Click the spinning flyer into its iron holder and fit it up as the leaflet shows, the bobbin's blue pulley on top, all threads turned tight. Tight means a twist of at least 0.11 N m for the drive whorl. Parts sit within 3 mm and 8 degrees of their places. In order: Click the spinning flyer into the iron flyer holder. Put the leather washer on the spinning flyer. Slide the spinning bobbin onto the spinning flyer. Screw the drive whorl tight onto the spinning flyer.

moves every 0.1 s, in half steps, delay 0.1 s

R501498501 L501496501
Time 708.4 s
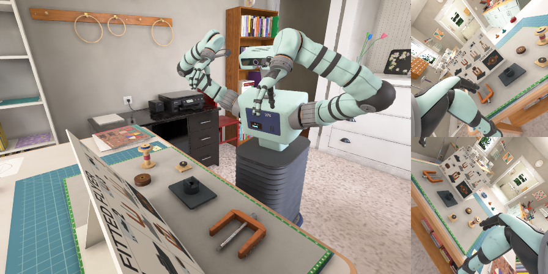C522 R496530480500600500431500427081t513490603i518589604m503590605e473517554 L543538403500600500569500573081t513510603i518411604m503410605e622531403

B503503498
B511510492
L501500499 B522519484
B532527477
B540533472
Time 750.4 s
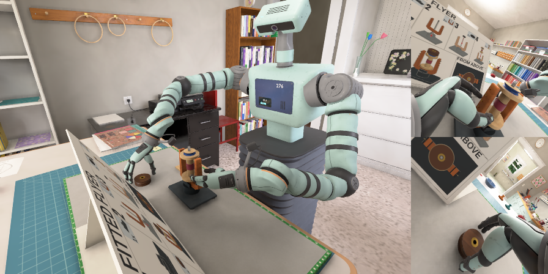C522 R443597407500600500420500440067t513499605i518580606m504578605e473533493 L494579380442526577580500560023t512485604i513436605m505464562e602594389

R502506504t500506500i500498500m500498500
Rt500501500m500499500
R501498501t500504500i500498500m500498500
Rt500499500m500499500
Rm499500500
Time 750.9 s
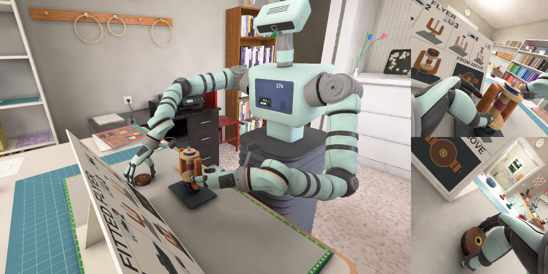C522 R443598407500600500420500440061t513503605i518577606m503577605e473534493 L494579380442526577580500560023t512485604i513436605m505464562e602594389

Rm500501500
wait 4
Rt500504500i500497500m500495500
hold
Ri500497500m500495500
Rt500504500i500497500m500495500
Ri500496500m500495500
Rt499500500m500499500
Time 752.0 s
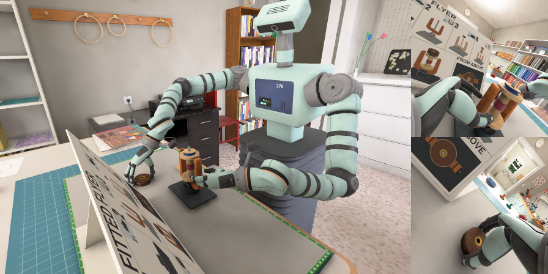C522 R443598407500600500420500440053t513506605i518572606m503571605e473534493 L494579380442526577580500560023t512485604i513436605m505464562e602594389

R504496501t499499500i500496500m500501500
Rt500504500i500499500m500498500
R501496501t501514499i500494499m500495499
Rt502522498i500490499m500492499
R500490503t501522497i500488499
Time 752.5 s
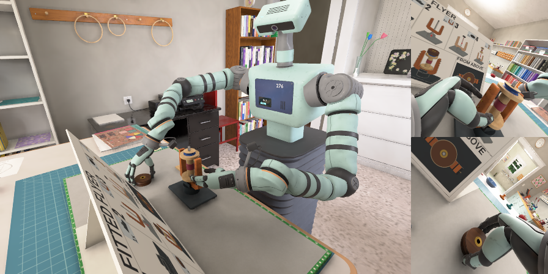C522 R443598407500600500420500440050t513508605i518570605m503570605e473534493 L494579380442526577580500560023t512485604i513436605m505464562e602594389

R502480504t501522497i499487499m500491499
R503472503
R504466501i499486498m500490498
R506460500
R510454498
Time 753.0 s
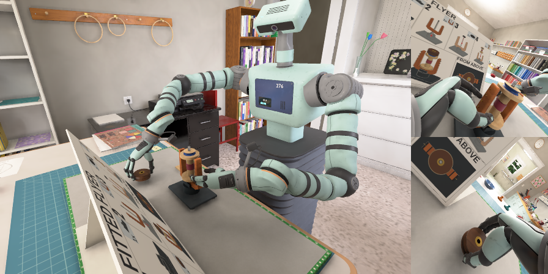C522 R444591406500600500420500440049t513508605i517570605m503570605e473530493 L494579380442526577580500560023t512485604i513436605m505464562e602594389

R511454499
R511462499
R508474499
R504486501
R501494501
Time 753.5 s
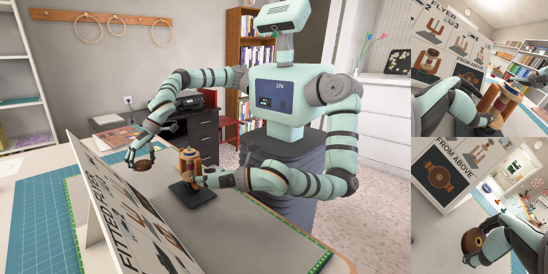C522 R446583406500600500420500440049t513508605i517570605m503570605e473525494 L494579380442526577580500560023t512485604i513436605m505464562e602594389

hold
hold
R517476496501496501500 Lt500495500i500504500
R532450491501488501500e503482497
R545432486500484500500 Li500504500
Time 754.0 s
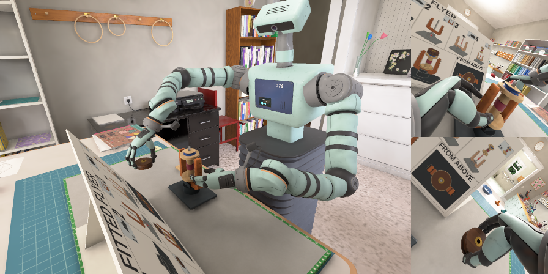C522 R449578404500600500422500437049t513508605i517570605m503570605e473522494 L494579380442526577580500560019t513482604i513439605m505464562e602594389

R553420483500480500500 Lt500496500i500504500
R557416478500478500500 Lt500497500i500504500
R560418478501478499500 Lt500497500i500504500
R569432473503478500500 Lt500497500i500504500
R580452470501476501500 Lt500496500i500504500
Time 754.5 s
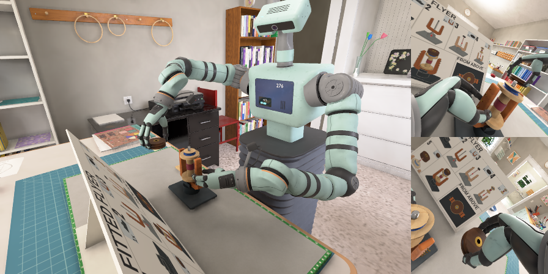C522 R465558398499600501437500423049t513508605i517570605m503570605e476510491 L494579380442526577580500560012t513478604i513444605m505464562e602594389

R589476466500476500500 Lt500496500i500504500
R590494468501480499500 Lt500496500i500499500
R575500473501484499500 Lt500496500
R555500480500488500500 Lt501494499i501509498
R529498491 Lt502479492i503525491m500500498
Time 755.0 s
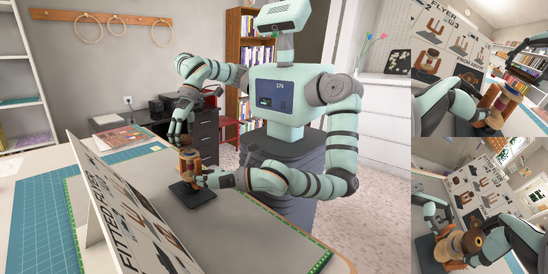C522 R486556390498600502451501413049t513508605i517570605m503570605e481508483 L494579380442526577580500560008t513474605i513444605m505464562e602594389

R510498501499498499500 Lt505466481i507536480m500500497
R502498504 Lt505462477i504539475
Li498537476m500500497
Lt506463477i504537476m500500497
Lt508463478
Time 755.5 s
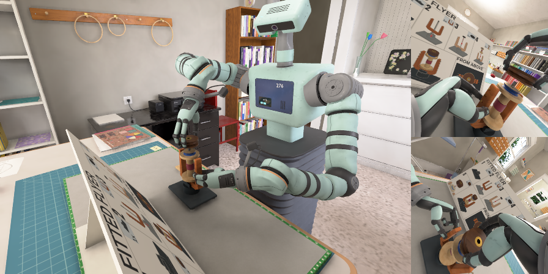C522 R487556390499600502452501412049t513508605i517570605m503570605e482508482 L494578381442526577580500560004t511472604i514447605m505464557e602593389

Lm500500497
R499498501
hold
Lt509463477i507537476m500500498
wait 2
R501500501
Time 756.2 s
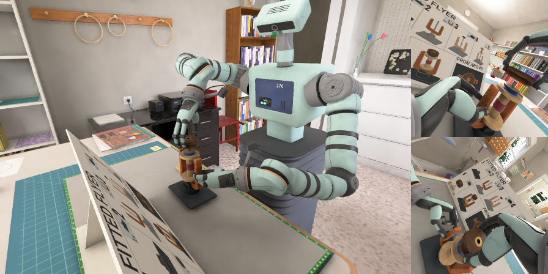C522 R487556389499600502452501412049t513508605i517570605m503570605e481508482 L494578381442526577580501560004t511472604i514447605m505464554e602594389

R503504503 Lm500499499
R503508503
R501508501
R501508501
R500508503499504501500
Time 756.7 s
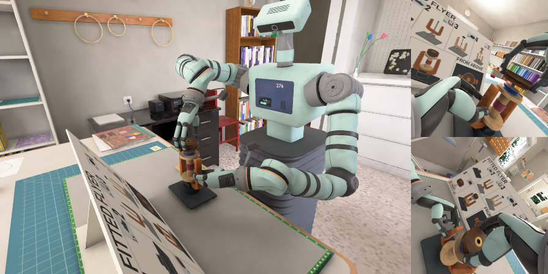C522 R487559389499600502452501412049t513508605i517570605m503570605e481510482 L494578381442526577580501560005t511472604i514447605m505463553e602594389

R500504503501526501500
R501500501501552501500e525490469
R500500500500572500500t499522497i500488499m501492499
R499500501500582500500
R499498501501582501500 Lt510463477
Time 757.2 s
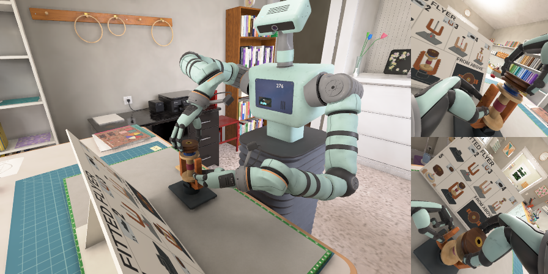C522 R487560389500600502415501447049t512508605i518569605m504570605e489506474 L494578381442526577580501560005t511472604i514447605m505463553e602594389

R499498501501574501500
R500498503499546501500
Rt503522497i499488499
hold
hold
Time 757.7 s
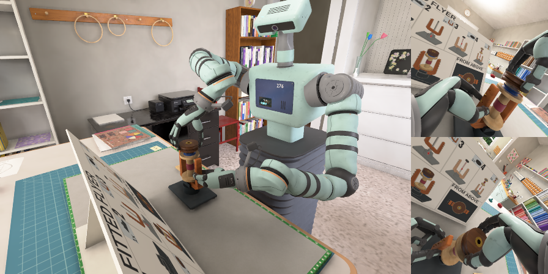C522 R487560389500600502402501480049t512508605i518569605m504570605e497505467 L494578381442526577580501560005t512472604i514447605m505463553e602594389

R500502500500496500500t501511499i499494499m500495499
R498504493500494500500t499500500i501500500m500500501
R490504481500492500500t499499500i501501500m500501500
R478502467500490500500t500499500i501503500m500502500
R459500461500492500500t501501500i500504500m500503499
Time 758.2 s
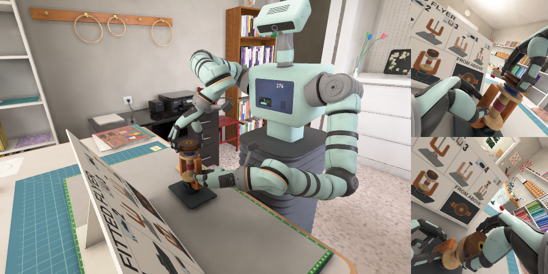C522 R485560385501600503403501474058t511500604i519570605m504570605e499508465 L494578381442526577580501560005t512472604i514447605m505463553e602594389

R444498464499492501500t500504501i500504500m500504500
R435498485499490501500t496500500i500509500m500509500
R437498514499490501500t495493500i499513500m500513500
R454498540497490500500t493490499
R479498556497490500500t492488497e433490558
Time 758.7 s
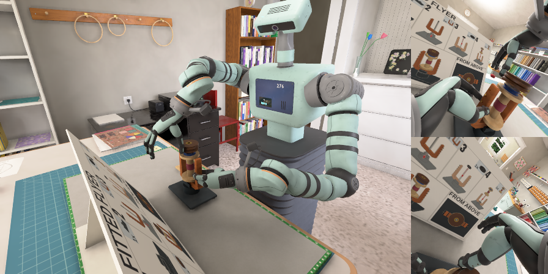C522 R470561383500600502405501467071t516501606i518584605m503583605e496511465 L494578380442526577580501560005t512473604i514447605m505463553e602594389

R512498559499490501500t493487496 Lt511463477i508536477
R540498549500490500500t495485495
R559494521500492500500t500486495
R565494493501492499500t504490496
R552496466501492499500t507495498
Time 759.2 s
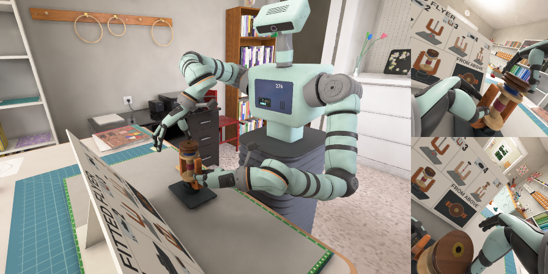C522 R480560391500600502409500459081t506487601i518585605m503585605e489507474 L494578381442526577580501560005t512472604i513447605m505463553e602594389

R530498449500492500500t507501501
R500498446500492500500t503507504
R474496451499492499500t502509504
R453496474497492500500t501512504
R441498501499490501500t499513503
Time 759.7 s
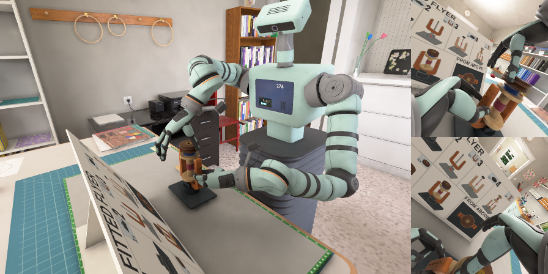C522 R478560378501600502412501453081t518489603i518585605m503585605e498512464 L494578380442526577580501560005t513473604i513447605m505463553e602594389

R449498530499490501500t495511502
R466498553497490500500
R497498561497490500500t490500500e443492559
R527498556500490500500t492496499e457492548
R553498534500490500500t496492498
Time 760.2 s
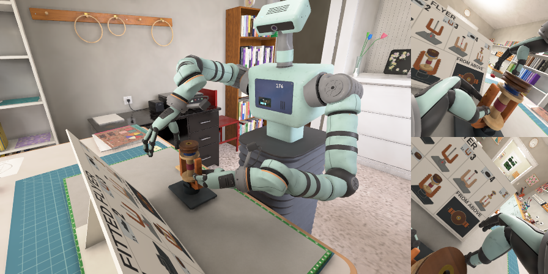C522 R473560389500600501416500445067t509506605i518585605m503585605e486510476 L494579380442526577580501560005t513473604i513447605m505463553e602594389

R564498506500492500500t501490498
R557496475500492500500t506491498
R543496452501492499500t510496500
R513496440501494499500t513502501
R484496440500494500500t510506502 Lt508466479
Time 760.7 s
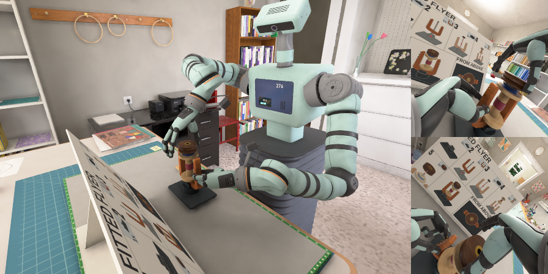C522 R484561381500600502421501439081t514491603i518585605m503585605e492511470 L494578380442526577580501560004t514471603i513446605m505463553e602594389

R458496463499492501500
R444496491497490500500
R447496520497492500500t497502501
R459498544499492501500t494500500
R486498557499490501500t491497500
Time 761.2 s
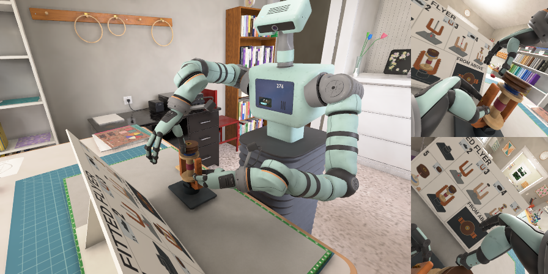C522 R472560379500600501425501433069t520504605i518585605m503585605e490513470 L494579380442526577580501560005t513472603i513447605m505463553e602594389

R516500560500490500500t491494499 Lt509463478
R547500544500490500500
R563498519500492500500t501492499e491500513
R564498488500492500500t507494500
R551496460500492500500t511499501
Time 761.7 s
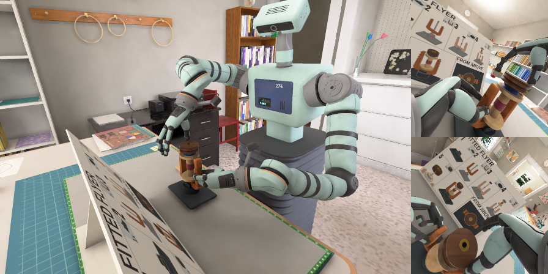C522 R482561387500600501432500427079t503494603i518585605m503585605e484511478 L494578380442526577580501560005t513472603i513447605m505463553e602594389

R525496442500492500500t513503501
R496498438500494500500t510505501 Lt508466480
R466498454500492500500
R449496476497492500500 Lt508465479
R442496508497492500500t497502501
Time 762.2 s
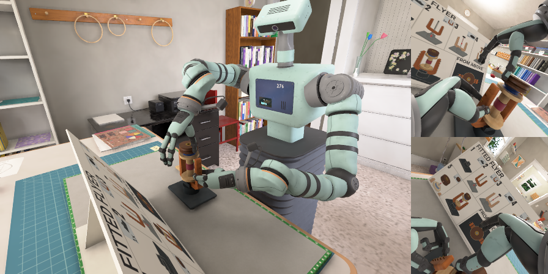C522 R480560374500600501437501422076t521496604i518585605m503585605e493515467 L494579381442526577580501560005t513472604i513446605m505463553e602594389

R450496536499492501500t495502501
R472498555499490501500t492499500
R502500566499490499500t491495499
R537500557499492499500 Lt509463478
R563498535500492500500
